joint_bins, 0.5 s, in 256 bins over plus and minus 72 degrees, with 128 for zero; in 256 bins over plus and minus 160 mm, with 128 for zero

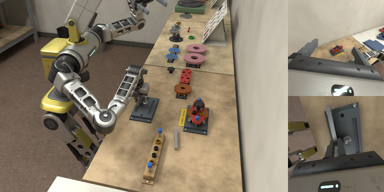R joints 62 32 -66 120 -104 92 -6, 353 -38 853, 1 29 -96, 100 -5 0, 11. L joints 90 51 -24 122 -96 87 25, 398 163 1272, 78 -56 -30, -61 -78 -14, 110. Torso joints 327. Base. Camera 582 -1145 1639, -15 82 -56, 98 18 1

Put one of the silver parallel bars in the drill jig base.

125 130 126 128 124 125 126 0 128 128 128 128 128 128 128 255 128 128 128 128
